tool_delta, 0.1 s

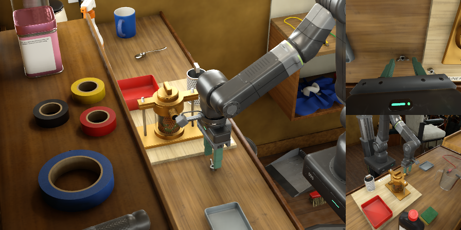R 80 1018 1184, -1 100 0, -36 0 93, 48. Base. Camera 1959, -2 59 80, 100 3 0

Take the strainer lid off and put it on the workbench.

R504519458499507502504 B500500500
